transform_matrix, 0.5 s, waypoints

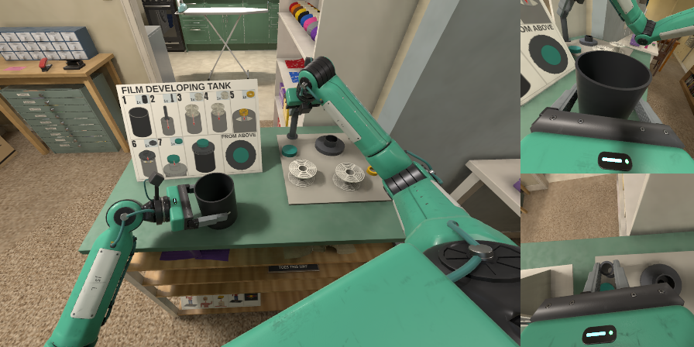R 699 -450 983, 56 -16 -81, -28 -96 0, 23. L 497 -83 905, -4 -97 -26, -100 4 -1, 98. Camera 129 -37 1368, 63 -30 -71, -43 -90 0
right matrix: 0.782 -0.279 0.558 0.699 -0.230 -0.960 -0.158 -0.450 0.580 -0.005 -0.815 0.983; gripper: 0.023
left matrix: -0.018 -0.999 -0.036 0.497 -0.257 0.040 -0.965 -0.083 0.966 -0.008 -0.258 0.905; gripper: 0.098

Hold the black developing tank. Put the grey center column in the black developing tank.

right matrix: 0.817 -0.008 0.577 0.602 -0.006 -1.000 -0.005 -0.307 0.577 0.001 -0.817 1.044; gripper: 0.011
left matrix: -0.018 -0.999 -0.036 0.497 -0.257 0.039 -0.966 -0.083 0.966 -0.009 -0.257 0.905; gripper: 0.086
